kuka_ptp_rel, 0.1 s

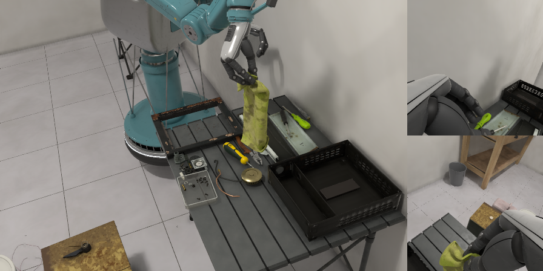R joints 77 11 23 76 -41 -113 84, 628 -513 381, 44 5 -90, -49 -82 -29, 0, tips 11 38 125, 21 49 125, 3 53 128. L joints 19 4 -50 115 -23 -56 90, 474 -91 216, 28 -74 -61, -95 -31 -5, 20, tips 15 -29 124, 21 -64 125, 4 -64 125. Torso joints 134. Camera 947 -1327 906, -39 68 -62, 90 43 -10

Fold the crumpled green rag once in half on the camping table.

R: PTP_REL {A1 3.28, A2 1.10, A3 1.94, A4 -5.31, A5 -0.61, A6 0.93, A7 1.80}
L: PTP_REL {A1 0.00, A2 0.02, A3 0.02, A4 -0.05, A5 0.02, A6 0.06, A7 0.02}
